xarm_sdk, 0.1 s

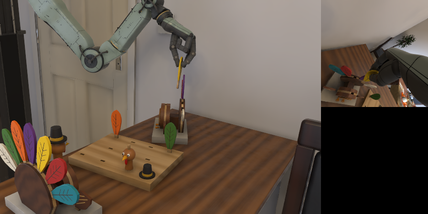R 728 -43 274, 5 -30 -95, 100 0 5, 1, tips 20 45 148, 30 64 150, 9 65 150, -14 52 67. Camera 925 -1184 477, -22 92 -32, 97 24 4
arm.set_servo_cartesian([728.4, -42.9, 273.9, 177.0, 17.7, 88.9])
arm.set_gripper_position(5)
arm.move_thumb(19.9, 44.9, 148.4)
arm.move_index(30.1, 64.4, 150.1)
arm.move_middle(8.6, 64.9, 149.7)
arm.move_ring(-13.8, 51.9, 67.5)

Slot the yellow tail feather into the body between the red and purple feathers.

arm.set_servo_cartesian([731.5, -18.6, 273.7, 176.0, 20.7, 96.8])
arm.set_gripper_position(0)
arm.move_thumb(22.6, 62.8, 142.3)
arm.move_index(29.0, 55.3, 146.1)
arm.move_middle(7.7, 57.1, 146.1)
arm.move_ring(-13.8, 52.0, 67.5)
